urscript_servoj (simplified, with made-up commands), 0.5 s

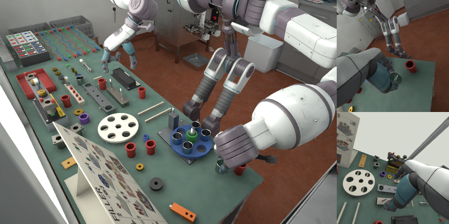R joints 132 29 -104 118 66 -90 110, 660 -1 225, 0 -1 -100, 94 -34 0, 61, tips 21 3 153, 21 113 154, 9 55 92. L joints 114 72 -103 86 122 -96 -123, 572 522 73, 1 0 -100, 70 72 0, 17, tips 21 -29 153, 24 -81 155, 9 -53 84. Torso joints 468. Base. Camera 1019 753 710, -48 -57 -67, -78 62 3
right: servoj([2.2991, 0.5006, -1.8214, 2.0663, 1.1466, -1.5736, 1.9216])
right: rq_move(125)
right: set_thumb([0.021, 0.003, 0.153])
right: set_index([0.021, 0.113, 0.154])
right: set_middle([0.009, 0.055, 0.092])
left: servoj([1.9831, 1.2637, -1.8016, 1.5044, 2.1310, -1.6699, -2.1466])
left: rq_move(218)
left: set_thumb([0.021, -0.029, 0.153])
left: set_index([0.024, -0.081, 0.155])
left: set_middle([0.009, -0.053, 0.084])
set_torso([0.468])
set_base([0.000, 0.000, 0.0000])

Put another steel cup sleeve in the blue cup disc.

right: servoj([2.3028, 0.5016, -1.8190, 2.0675, 1.1484, -1.5751, 1.9208])
right: rq_move(126)
right: set_thumb([0.022, 0.003, 0.153])
right: set_index([0.021, 0.114, 0.154])
right: set_middle([0.009, 0.054, 0.092])
left: servoj([2.0401, 1.1958, -1.8207, 1.6232, 2.0560, -1.7959, -2.2988])
left: rq_move(250)
left: set_thumb([0.024, -0.053, 0.147])
left: set_index([0.027, -0.058, 0.148])
left: set_middle([0.009, -0.055, 0.079])
set_torso([0.467])
